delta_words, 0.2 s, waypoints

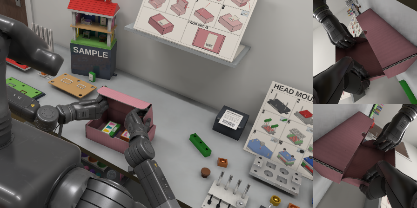R 48 660 834, 54 16 82, -83 -7 56, 0, tips 16 37 123, 21 49 125, 3 50 125, -12 53 120, -28 50 108. L -132 665 904, 23 15 96, -97 8 22, 0, tips 16 -39 123, 23 -51 125, 5 -54 122, -12 -57 121, -27 -56 109. Base. Camera 793, 7 58 81, 99 -13 0

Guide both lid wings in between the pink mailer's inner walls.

R left 8 down 15 near 12 tipaway 9 ccw 1 tipright 3t501525489i498485492m501490494r500499500l500499499 L left 4 down 17 near 11 tipaway 8 tipright 4t504474488i496522489m500504499r500502499l500500500 B501500500
